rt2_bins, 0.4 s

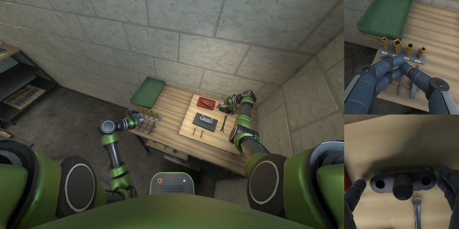R 655 -454 40, 10 -4 -99, -45 -89 0, 116, tips 0 -67 145, 12 66 147, -12 66 147. L 499 219 189, 74 -14 -66, -18 -98 0, 0, tips 0 5 145, 12 -4 146, -12 -4 146. Base. Head 0 58. Camera 103 -1 848, 53 0 -85, 0 -100 0

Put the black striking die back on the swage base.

0 128 127 129 128 128 128 93 128 142 129 128 117 128 128 117 129 128 128 128 128 128 128 254 128 128 128 128 128 128 128 128 128 128 128 128 128 128
